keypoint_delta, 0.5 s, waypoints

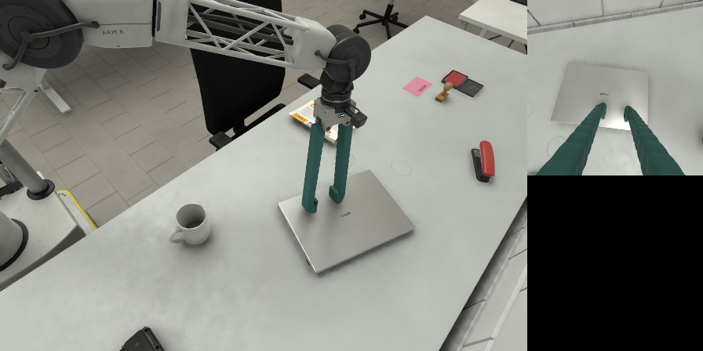R 198 729 480, 8 98 -20, -91 -1 -41, 60. Camera 1535, 3 79 61, 100 -4 0

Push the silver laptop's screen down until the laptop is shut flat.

R500507500500499501500499501
